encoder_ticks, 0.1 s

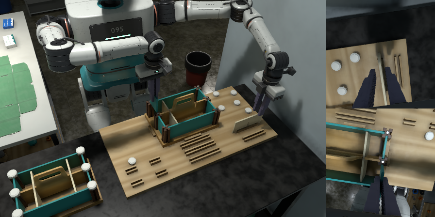R joints 105 -1 -93 96 -76 85 -90, 338 84 184, 0 0 -100, 10 -99 0, 5. L joints 110 65 -122 74 -78 79 101, 489 502 116, 0 0 -100, 100 9 0, 22. Torso joints 299. Base. Camera 1124 -184 986, -64 25 -72, 34 94 2
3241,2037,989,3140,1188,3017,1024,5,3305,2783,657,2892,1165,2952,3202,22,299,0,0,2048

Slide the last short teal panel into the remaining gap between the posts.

3239,2037,987,3140,1186,3015,1025,0,3305,2783,657,2892,1165,2952,3202,23,299,0,0,2048
